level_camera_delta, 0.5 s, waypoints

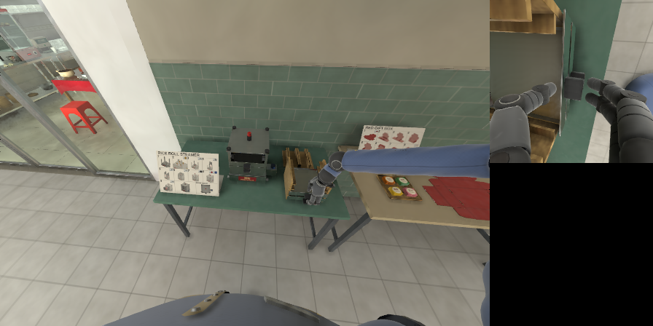R 399 864 564, 1 98 21, -8 21 -97, 54, tips 0 -39 177, 15 38 178, -15 38 178. Base. Camera 974, 0 71 70, 100 1 0

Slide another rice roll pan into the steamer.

R500508500501500500501t500500500i500499500m500499501 B500500500
